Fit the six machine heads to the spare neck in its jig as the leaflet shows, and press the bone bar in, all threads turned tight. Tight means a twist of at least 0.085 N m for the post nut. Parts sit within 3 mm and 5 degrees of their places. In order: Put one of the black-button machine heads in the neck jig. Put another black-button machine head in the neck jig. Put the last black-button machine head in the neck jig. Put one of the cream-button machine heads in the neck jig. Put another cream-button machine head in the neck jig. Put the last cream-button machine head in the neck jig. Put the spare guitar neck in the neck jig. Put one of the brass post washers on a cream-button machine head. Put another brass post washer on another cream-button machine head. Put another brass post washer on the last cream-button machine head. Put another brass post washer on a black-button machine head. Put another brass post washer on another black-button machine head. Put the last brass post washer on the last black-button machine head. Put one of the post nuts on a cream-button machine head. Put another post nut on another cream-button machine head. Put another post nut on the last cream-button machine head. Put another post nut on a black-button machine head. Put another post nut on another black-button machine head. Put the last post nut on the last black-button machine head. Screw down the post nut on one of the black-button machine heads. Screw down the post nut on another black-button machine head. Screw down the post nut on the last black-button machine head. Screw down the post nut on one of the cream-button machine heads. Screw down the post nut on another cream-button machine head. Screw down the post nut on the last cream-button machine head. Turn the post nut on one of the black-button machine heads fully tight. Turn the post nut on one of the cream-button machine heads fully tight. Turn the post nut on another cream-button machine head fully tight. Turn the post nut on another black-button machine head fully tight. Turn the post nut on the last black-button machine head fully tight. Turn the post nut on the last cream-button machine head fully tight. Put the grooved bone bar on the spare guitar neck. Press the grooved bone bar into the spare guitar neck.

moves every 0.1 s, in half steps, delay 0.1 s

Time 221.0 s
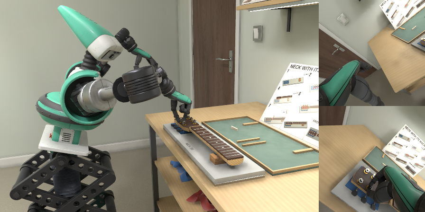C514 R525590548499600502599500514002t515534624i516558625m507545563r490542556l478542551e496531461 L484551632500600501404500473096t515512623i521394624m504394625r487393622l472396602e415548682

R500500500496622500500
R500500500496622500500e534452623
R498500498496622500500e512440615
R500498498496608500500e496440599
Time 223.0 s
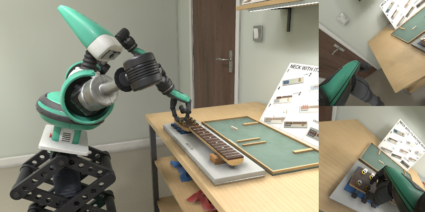C514 R525589548500600500592500539012t515528624i515566625m506543573r490540564l478539559e489533453 L484551632500600501404500473096t515512623i521394624m504394625r487393622l472396602e415548682

R500500500502396502500m500501501r500500502
R500500500502402502500
R502500502502404502500
R500498502502402502500e524534511
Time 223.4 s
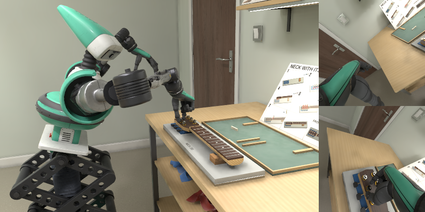C514 R525589548500600499551501586012t515528624i515566625m506544574r490540566l479539559e486538448 L484551632500600501404500473096t515512623i521394624m504394625r487393622l472396602e415547682

R500498502502396502500 Le502502500
R500502500500388502500e550526544
R500496502502380502500
R496504500500378504500e567510580
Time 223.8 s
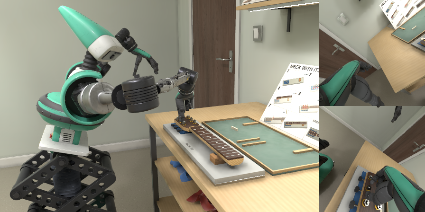C514 R526589548502600500483501598012t515528624i515566625m506544574r490540566l479539559e492542452 L484551632500600501404501473096t515512623i521394624m504394625r487393622l472396602e416548682

R498502500500376504500
R498502500498378502500t500501500
R496504500498388502500t500505500i500495500e545500589
R498502500498408502500t500505500
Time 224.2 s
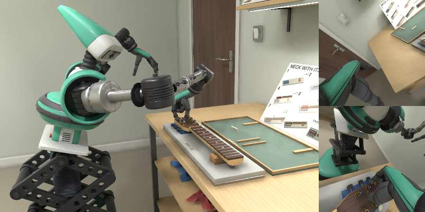C514 R525590548501600501410500544012t515528624i515566625m506544574r490540566l479539559e506544473 L484551633500600501404500473096t515512623i521394624m504394625r487393622l472396602e415548682

R498500500498438500500t500505500i501495500
R498500500498470500500t500505500i501495500
Rt500505500i501495500
Rt500500499
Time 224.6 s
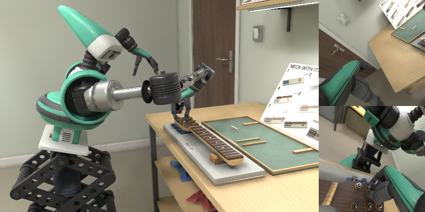C514 R525590548500600501400500508004t515533625i516561626m506544574r490540566l479539559e509544479 L484551633500600501404500473096t515512623i521394624m504394625r487393622l472396602e415548682

Rt501506498i501495498m500500499
R500500500500508500500t501512496i501490496m500500497r500500497l500500498
R500500500500532500500t502516495i502487495
R500498500500560500500m500500497r500500497l501500497e482496456
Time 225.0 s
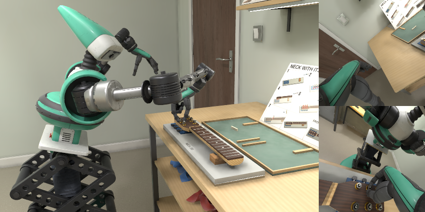C514 R525590548500600501401500512002t515534624i516559625m506544572r490540564l479539558e509544479 L484551633500600501404500473096t515512623i521394624m504394625r487393622l472396602e415548682

R500498500500590500500i502487495m500500497r500500497
R500498500500610500500m500500497l501500498e455496413
R500500500502620500500m500500497r500500497l500500498
R502498500502622500500
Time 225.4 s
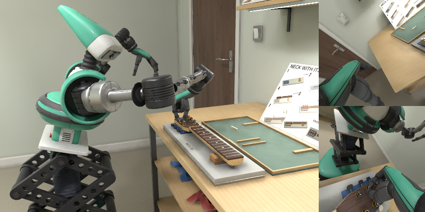C514 R525590548500600500427500569002t515534624i516558625m507544569r490540561l479539555e503544467 L484551632500600501404500473096t515512623i521394624m504394625r487393622l472396602e415548682

R502498500502622500500m500500497r500501497l500500498e435496419
R500500500502620500500
R500498500502614498500m500500497r500501498l500501498
R500498500502606500500
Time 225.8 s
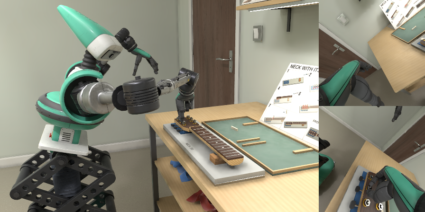C514 R525590548500600500502500600002t515534624i516558625m507544566r490541558l479540553e491543451 L484551632500600501404500473096t515512623i521394624m504394625r487393622l472396602e415547682

R500498500500602500500m500500497r500501498l500501498
R500500500500602500500e496480502
R500500500500604498500
R500498500500608498500m500501500r499502499l500501499
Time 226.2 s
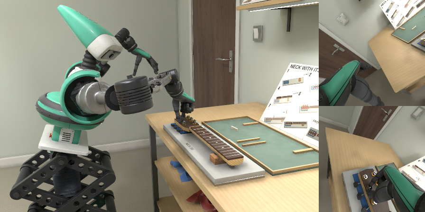C514 R525590548499600501566500575002t514534624i516558625m507544563r490541556l478541551e487541447 L484551632500600501404500473096t515512623i521394624m504394625r487393622l472396602e415548682

R502498500500612500500e546452565
R502498500498616500500
R502498500498620500500e560442607
R502498500498622500500
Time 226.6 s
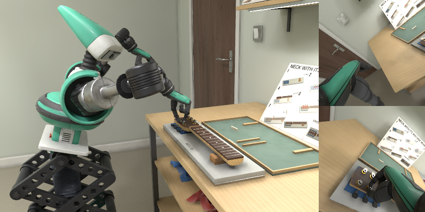C514 R525590548499600502600501497002t514534624i516558625m507545563r490543556l478542550e497530463 L484551632500600501404500473096t515512623i521394624m504394625r487393622l472396602e416548682

R502498500496624500500e547458621
R500500500496624500500e528446624
R500500498496620500500e508440614
R500500496496604500500t506515495i502488496e495446591
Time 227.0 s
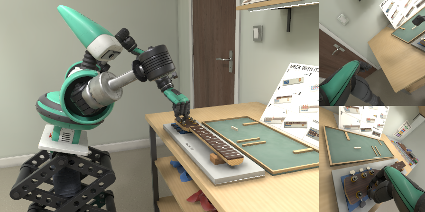C514 R525590548500600502573501431002t513534624i516558625m507545563r490543556l478542550e503524480 L484551632500600501404500473096t515512623i521394624m504394625r487393622l472396602e415548682

R500498498496580502500t504511497i501492497
R500498498496548502500t501503499i500498499e497484539
R500500498498522502500t499500500i500501500e495486521
Rt500499500i500501500
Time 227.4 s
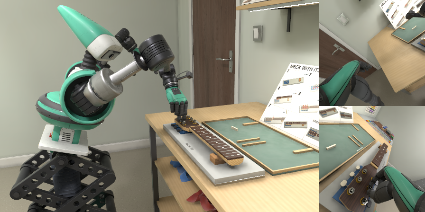C514 R525590548501600501532501405004t512533624i516559625m507545563r490543556l478542550e502516494 L484551633500600501404500473096t515512623i521394624m504394625r487393622l472396602e415548682

R500498498498496502500t501498500i500502500e491484507
R500498498498470500500t501498500i500503500e489486491
R500498500498440500500t501495500i499505500m500500502r500499502l500499501
R500496500500408502500t502496499i499505500m500498504r500498504l500499503
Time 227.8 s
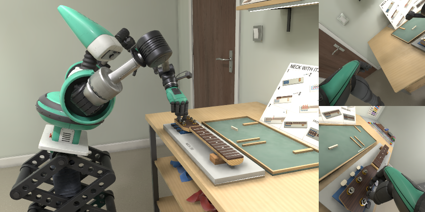C514 R525590548500600501544500410008t513530625i516561625m507545563r490543556l478542550e501514494 L484551633500600501404500473096t515512623i521394624m504394625r487393622l472396602e415548682

R500494500500388502500t502498500m500498507l501498506
R498494500500380500500m500500505r500499506l501499504
R498496502502378500500m499500504e479556378
R498500502502378500500m499501503r500500504l500500502
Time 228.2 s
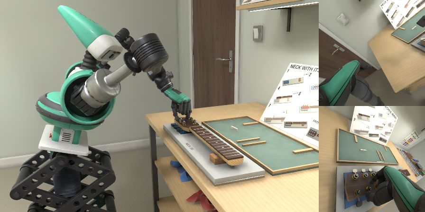C514 R525589548500600500594500465013t515527624i515566625m507544570r490541562l478540556e497515479 L484551632500600501404500473096t515512623i521394624m504394625r487393622l472396602e415548682

R500500500502378500500
R498500500500382500500m500500502r500500502
R498498500502386500500m500500502r500500502l501500502
R500498500502394500500
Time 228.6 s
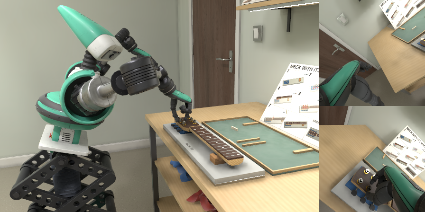C514 R525589548500600499585501553012t515527625i515566625m506544573r490541565l478540558e489533452 L484551632500600501404500473096t515512623i521394624m504394625r487393622l472396602e415548682

R502500500502398500500m500500502
R502500500502402500500r500499500l500499501
R500500502502402502500
R500498500502402502500e526532515 Le500500498
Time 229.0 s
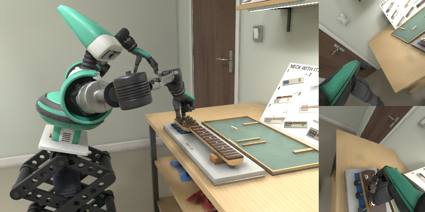C514 R525589548501600499540500592012t515527625i515566625m506543574r490540566l479539559e486538448 L484551632500600501404500473096t515512623i521394624m504394625r487393622l472396602e415548682

R498500500500394504500
R500500500500384504500
R498500502500378504500
R498502502500376504500e565502585
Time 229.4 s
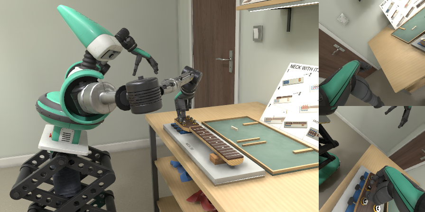C514 R525589548501600500466501594012t515527625i515566625m506543574r490540566l478539560e493543453 L484551632500600501404501473096t515512623i521394624m504394625r487393622l472396602e415548682

R498502500500376502500
R498502500500380502500t500503500e555494598
R496502500498394502500t500506500i500497501
R498502500498414502500
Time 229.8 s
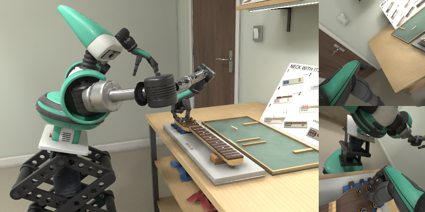C514 R525590548501600501405500531010t515530625i515566625m506543574r490540566l478539560e507543474 L484551633500600501404500473096t515512623i521394624m504394625r487393622l472396602e415548682

R498500500498448502500t500505500i500495500
Rt500505500i501493500
Rt500505500i501493500
Rt500500499i501496500
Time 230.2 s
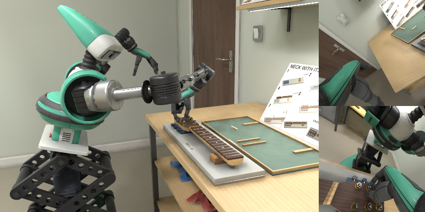C514 R525590548500600501400500509003t515534625i516561626m506544574r490540566l478539560e509544479 L484551633500600501404500473096t515512623i521394624m504394625r487393622l472396602e415548682

Rt501506498i501494498m500500499
R500500500500512500500t501512496i501489496m500500497r500501498l501501498
R500500500500538500500t502517494i502486494r500500497
R500500500500570500500t502516495m500500497r500500497l501501497e479498448
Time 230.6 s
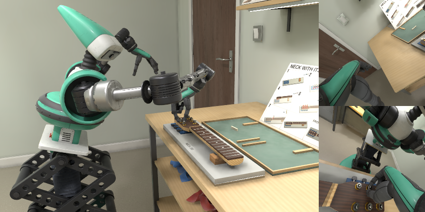C514 R525590548500600501401500514002t515534624i516559626m506544573r490540565l479539558e509544479 L484551633500600501404500473096t515512623i521394624m504394625r487393622l472396602e415548682

R500500500500598500500t502516495i503486495m500500497r500500497
R500500500500614500500m500500497r500500497l501500498e450496407
R502500500502622500500i502486495m500500497r500500497l500500498
R502500500502622498500
